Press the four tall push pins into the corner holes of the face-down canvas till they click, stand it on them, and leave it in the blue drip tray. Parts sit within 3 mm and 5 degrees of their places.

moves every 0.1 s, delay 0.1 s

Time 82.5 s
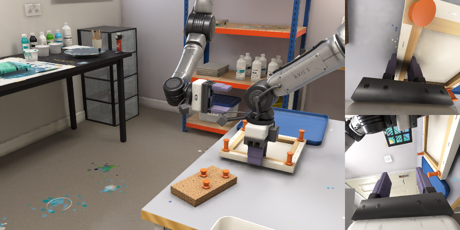C520 R548582510589500453500600500060e531537596 L562612467500600499547500588027e616509439

L506443515
L508446518
R500500500 L508459517
L506474512
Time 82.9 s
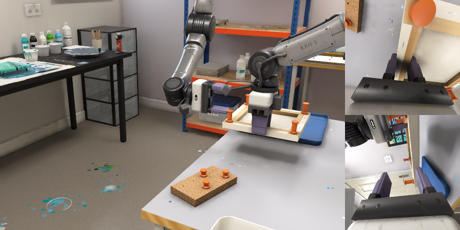C520 R548582510589500453500600500060e531537596 L565589472500600499547501588027e621499433

L503488507
hold
hold
hold
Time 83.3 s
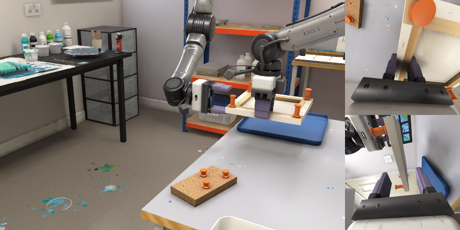C520 R548582510589500453500600500060e531537596 L566582476500600499547500588027e622497431

hold
R506500497
R513500494
R520500490
R523500488
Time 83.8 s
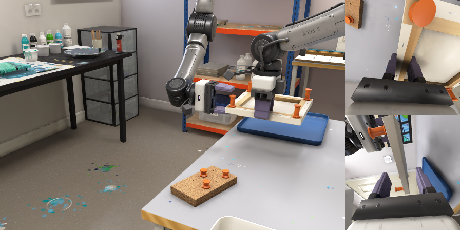C520 R552582508588500453500600500060e533537595 L566583476500600499547500588027e622497432

R521500489
R516500491
R509500496
hold
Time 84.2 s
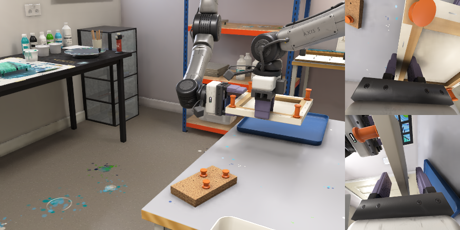C520 R559582504589500454500600500060e537537592 L566583476500600499547500588027e622497432

R500500500
R499501500500500500460
R499500500499500500460
R500500500500500500460
hold
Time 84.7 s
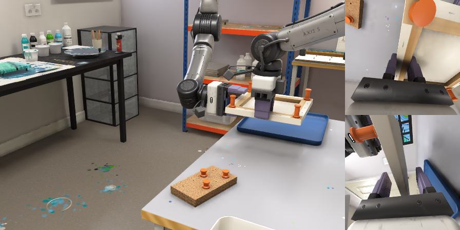C520 R560582504589500454500600500060e537537591 L566583476500600499547500588027e622497432

R500500500500500500460
R500500500500500500465
hold
hold
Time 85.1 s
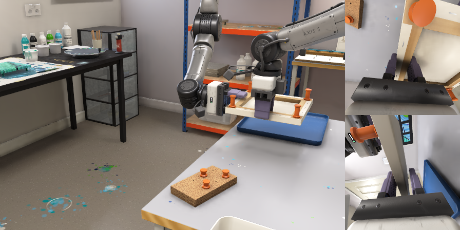C520 R560582504589500453500600500028e537537591 L566583476500600499547500588027e622497432

hold
hold
hold
R500500500500500500493
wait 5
L500500500500500500523
hold
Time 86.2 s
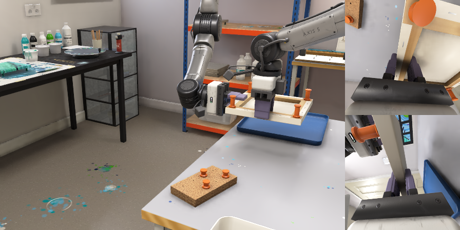C520 R560582504588500453500600499016e537537591 L566583476500600499547500588027e622497432

hold
hold
hold
hold
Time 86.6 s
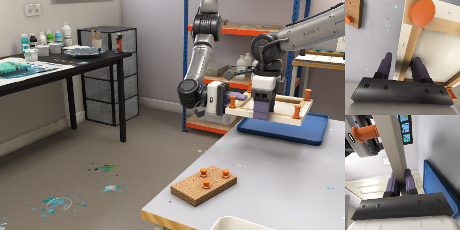C520 R560582504589500453499600500016e537537592 L566583476500600499547500588050e622497432

L500496500
L500490500
R502498503 L500480500
R506495509 L500470500
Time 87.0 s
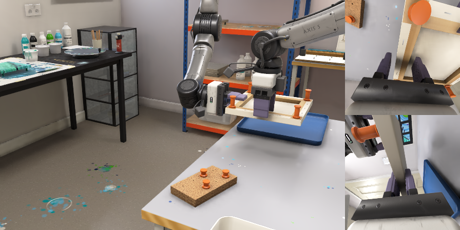C520 R560582504589500453499600500016e537537592 L566580476500600499547500588050e622496431

R512491520505500497500 L500468500
R518487531515500492500 L500474500
R521485537525500487500 L500485501
R520487535532501483500 L500494501
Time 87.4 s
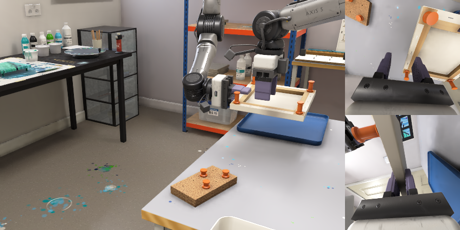C520 R565578514588501453506599514016e541539602 L566568476500600499547501588050e623490427

R517491528535501481500
R514494524537500480500
R513495521537500481500
R512497519537501481500 L500500500
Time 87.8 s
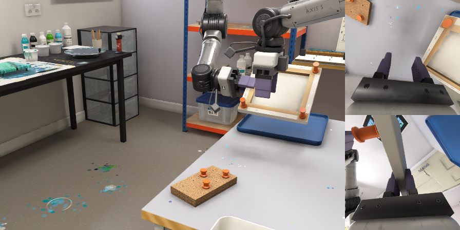C520 R572575525589503454529575559016e547539617 L566568476500600499547500588050e623489427

R511498518538501481500
R510499517538501481500
R509500516537501481500
R509501516537502481500
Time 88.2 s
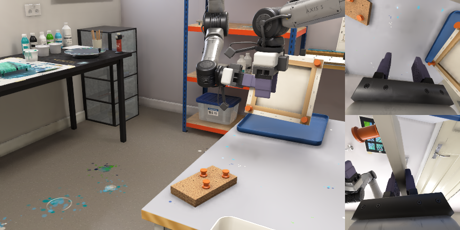C520 R576574533589505454543525586016e550538626 L566568476500600499547500588050e623489427

R509501515537502481500
R509502515537502481500
R508503514537502482500
R508505514538502482500
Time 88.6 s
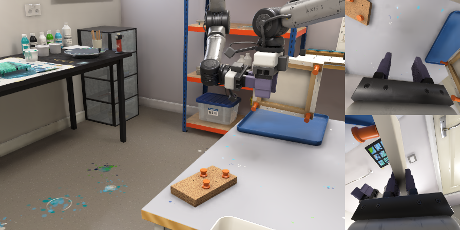C520 R580575539589506454545467583016e552536631 L566568476500600499547500588050e623489427

R508506513538502482500
R508507513538503481500e501498509
R507510513537503482500
R507513514537503482500
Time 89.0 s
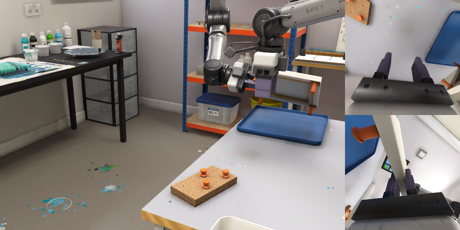C520 R583578544589508455533420550016e553535635 L566568476500600499547500588050e623489427

R508519513536503482500
R509528513535504483500
R507534511526503488500
R504535507513501494500
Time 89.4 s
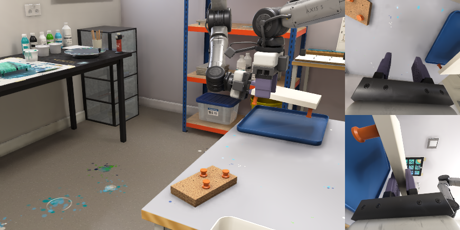C520 R586587550589510455512401502016e554535636 L566568476500600499547500588050e623489427

R501530503
R500522500
R500515500
R499509500
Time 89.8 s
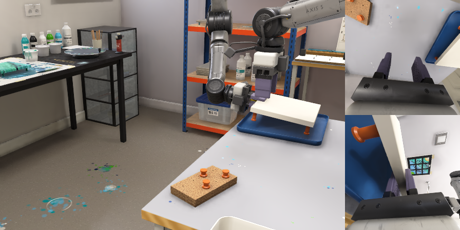C520 R587598551589510455509400496016e554536630 L566568476500600499547501588050e623489427

R499505500
R500502500
hold
R501500500500500501500
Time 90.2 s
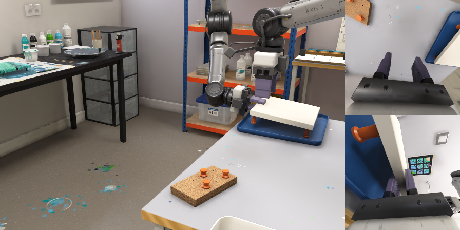C520 R587600551589509455508400496016e553537627 L566568476500600499547500588050e623489427

R500500500
R500500500500500501540
R500501500500500501540
R500501500500500501540
R500501500500500501540
R500500500500500501540
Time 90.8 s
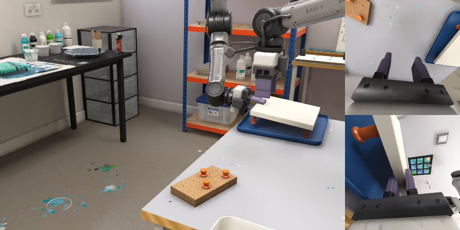C520 R587600551589509455508400496016e553537627 L566568476500600499547500588050e623489427

R500499500500500501538
hold
hold
hold
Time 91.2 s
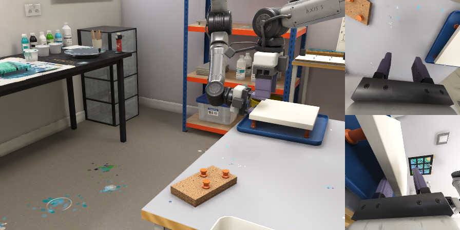C520 R587600551589510455509401496052e554537628 L566568476500600499547500588050e623489427

hold
R496500502
R489499506
R479497510
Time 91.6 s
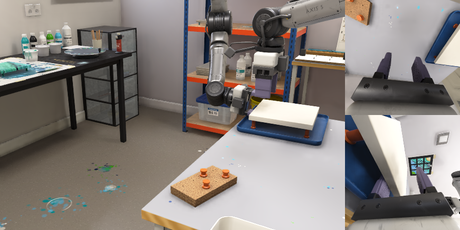C520 R586600551589510455509401496062e553537628 L566568476500600499547500588050e623489427

R472493514
R471482514
R476467512
R484462509
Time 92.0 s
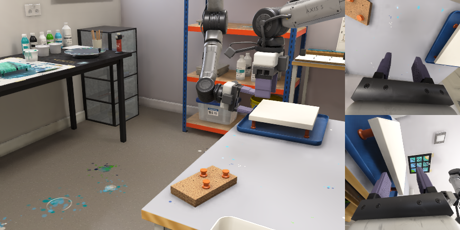C520 R576597556589511455510401496062e549536634 L566568476500600499547500588050e623489427

R490468506
R495480503
R498491501
hold
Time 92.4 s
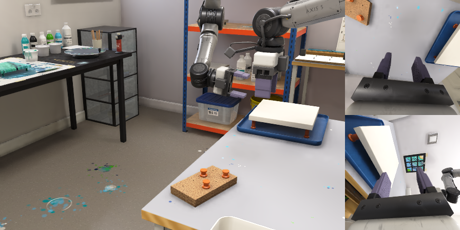C520 R571584559589511456510401496062e547533644 L566568476500600499547500588050e623489427

hold
hold
hold
hold
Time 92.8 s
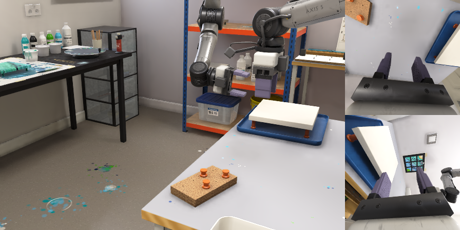C520 R571584559589510455510401496062e547532645 L566568476500600499547500588050e623489427

hold
hold
hold
hold
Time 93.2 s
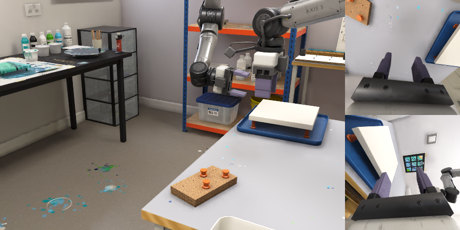C520 R571584559589510455509401496062e547533645 L566568476500600499547500588050e623489427

done
